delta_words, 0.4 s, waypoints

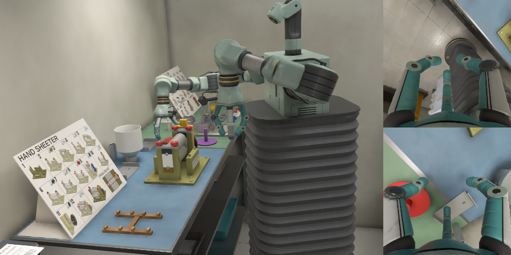R -174 604 1957, -6 97 -21, -98 -9 -15, 84, tips 0 -50 147, 44 25 147, -44 25 146. L 93 400 1284, -1 100 1, -81 -1 58, 33, tips 0 30 147, 18 -11 147, -18 -11 147. Base. Camera 669, -2 28 96, 100 7 0

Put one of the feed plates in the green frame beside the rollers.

R left 47 down 11 away 36 tipaway 11 cw 23 tipright 6 close 1t500500500i500500500m500500500 L near 1 close 1t500500500i500500500m500501500 B500500500
